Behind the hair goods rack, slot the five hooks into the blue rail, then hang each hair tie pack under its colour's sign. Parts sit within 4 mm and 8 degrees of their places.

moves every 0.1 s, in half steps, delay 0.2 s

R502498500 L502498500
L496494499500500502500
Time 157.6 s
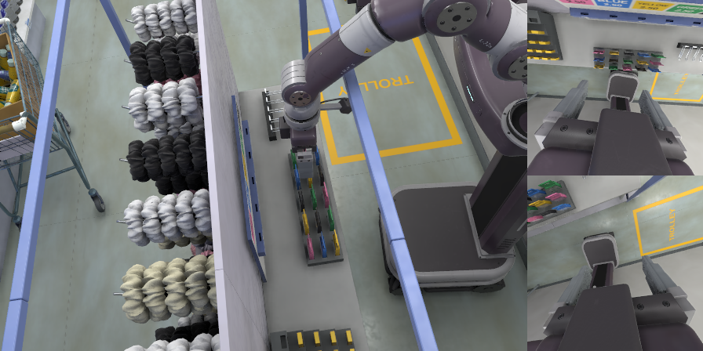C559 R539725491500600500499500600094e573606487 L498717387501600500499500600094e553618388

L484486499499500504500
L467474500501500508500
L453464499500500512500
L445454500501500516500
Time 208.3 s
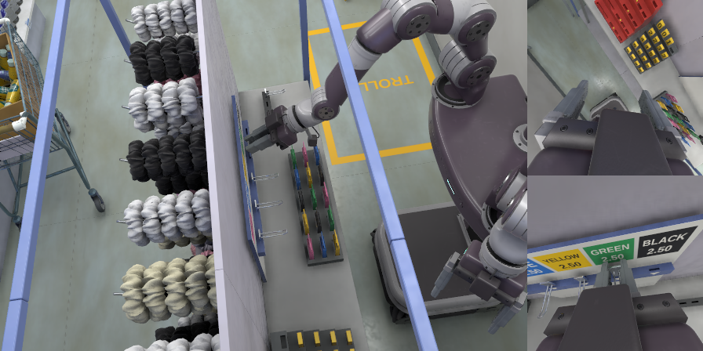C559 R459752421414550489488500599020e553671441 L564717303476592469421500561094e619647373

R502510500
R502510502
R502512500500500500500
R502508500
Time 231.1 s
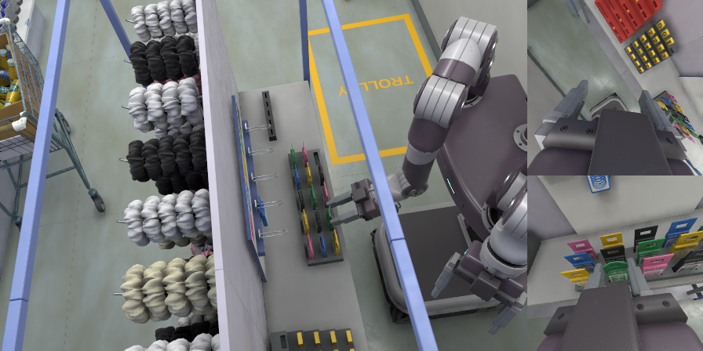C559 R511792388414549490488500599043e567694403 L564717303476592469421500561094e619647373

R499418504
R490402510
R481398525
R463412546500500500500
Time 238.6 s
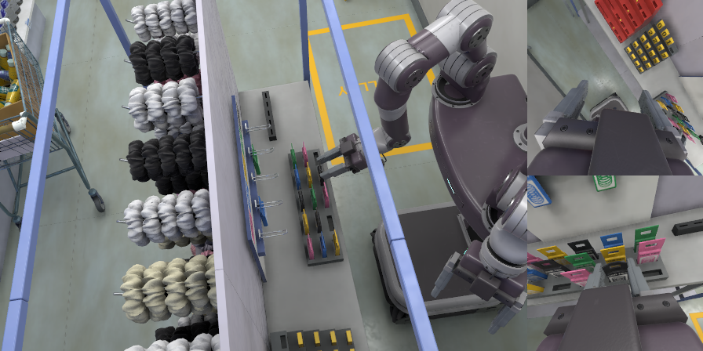C559 R506792425414550489488501599043e551694428 L564717303476592469421500561094e619647373

R500418502
R491402506
R479398514
R456412528
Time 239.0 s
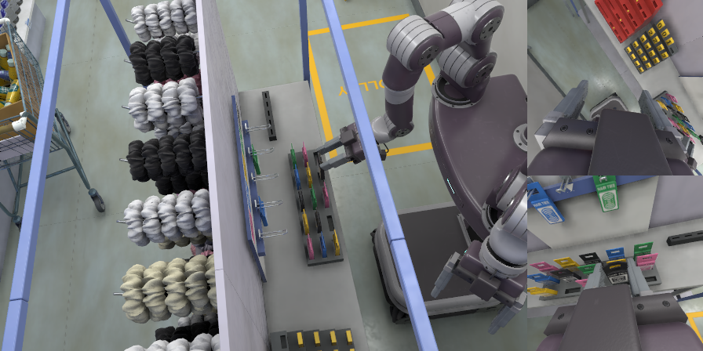C559 R506775425414550489487501599043e559677434 L564717303476592469421500561094e619647373

R433432543
R419458552
R417482554
R426494547
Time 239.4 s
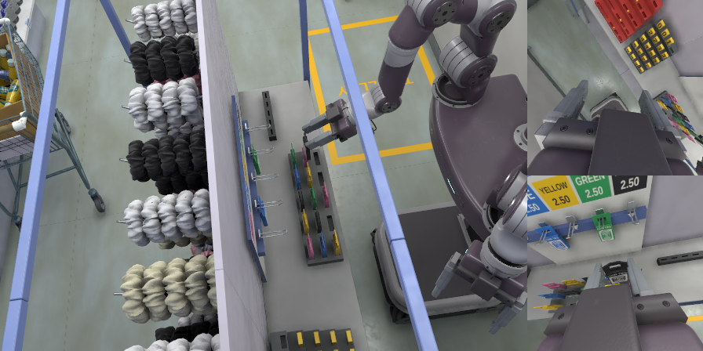C559 R493760434414550489487501599043e564666446 L564717303476592469421500561094e619647373

R442496538
R463498526
R479498514
R493500507
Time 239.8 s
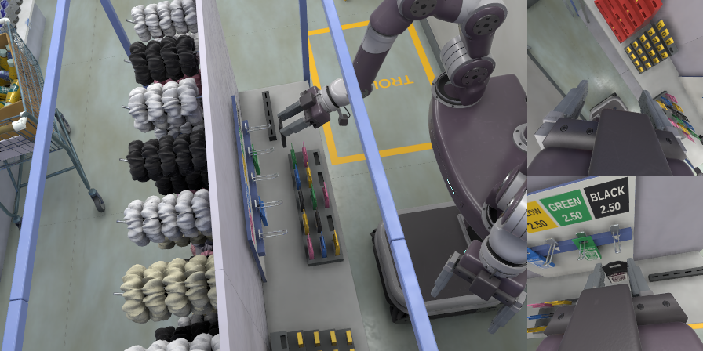C559 R479759442414550489487501599043e558668452 L564717303476592469421500561094e619647373

hold
hold
R492498497
R485498495
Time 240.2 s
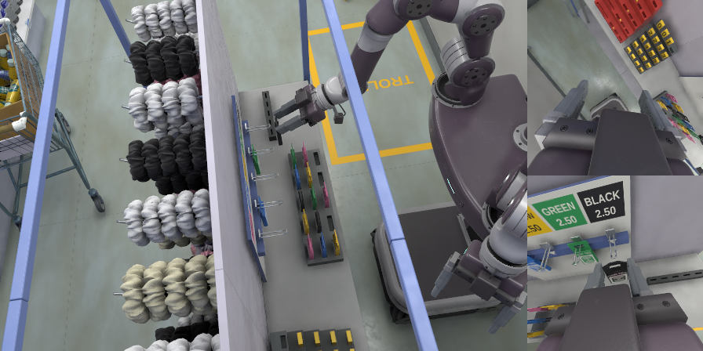C559 R478760443414550489488501599043e557668452 L564717303476592469421500561094e619647373

R478500496
R476500496
R474502495
R472506497
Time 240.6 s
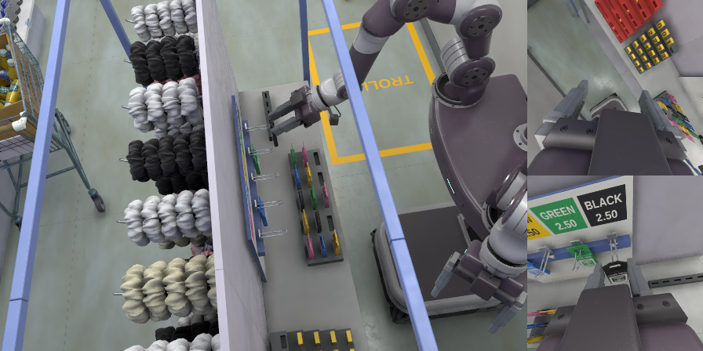C559 R473760442414550489488501599043e555669451 L564717303476592469421500561094e619647373

R464504497
R456500496
R458498494
R467498494
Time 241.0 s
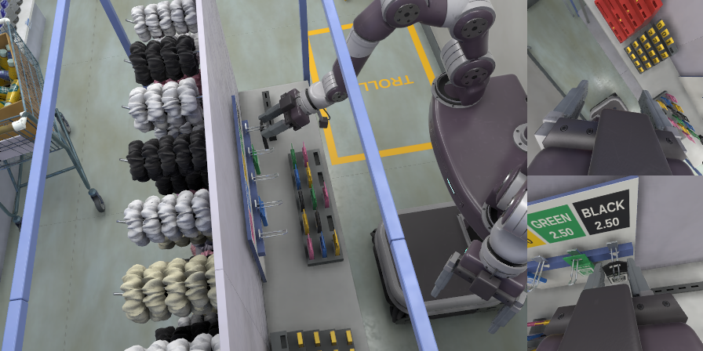C559 R465761441414550489488501599043e550672451 L564717303476592469421500561094e619647373

R478498496
R488498500502500502514
hold
R500498500500500500500
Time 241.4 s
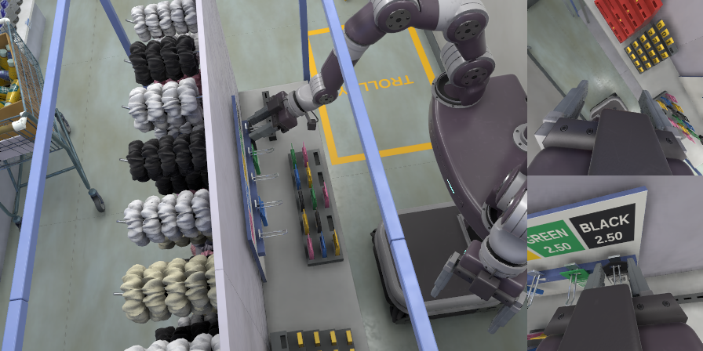C559 R459761440414550489487500599054e547674450 L564717303476592469421500561094e619647373

hold
hold
hold
R516500503
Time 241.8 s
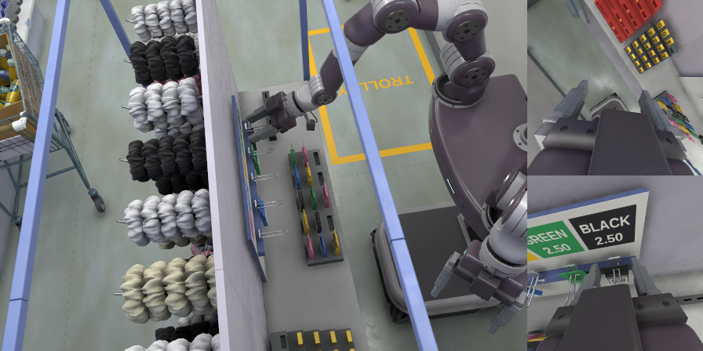C559 R459761440414550489487500599057e547675450 L564717303476592469421500561094e619647373

R534502504
R558506507
R579510502
R590518486
